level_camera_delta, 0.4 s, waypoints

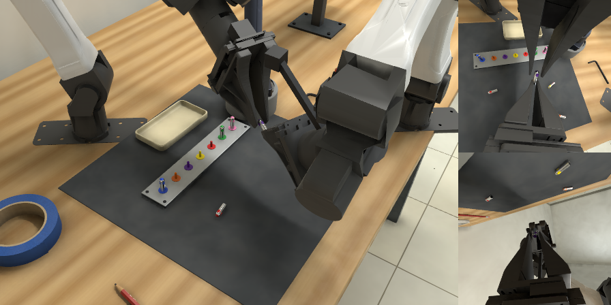R 47 421 551, 49 46 -74, 83 1 56, 18. L 64 431 528, -40 71 58, 83 1 56, 7. Camera 530, 1 67 75, 100 -1 0

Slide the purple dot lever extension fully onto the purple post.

R501501500500500500482 L500500500500500500493
